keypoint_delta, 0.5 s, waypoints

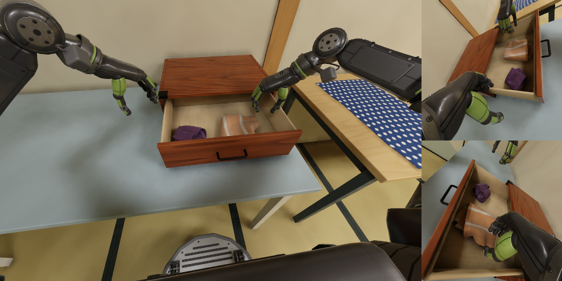R 191 325 428, -1 100 0, -98 -1 19, 36, tips 15 22 124, 21 72 125, 4 73 125, -12 73 121, -28 75 109. L -199 257 359, 0 100 0, -70 0 -71, 66, tips 15 -6 125, 21 -87 126, 4 -87 125, -13 -87 122, -28 -90 109. Base. Head -8 49. Camera 465, 0 76 65, 100 0 0

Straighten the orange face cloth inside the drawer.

R496568519487501505495497495t500500500i500500500m500500499r500500500l500500500 L500500500497500497503500503t500500500i500500500m500500500r500500500l500500500 B500500500
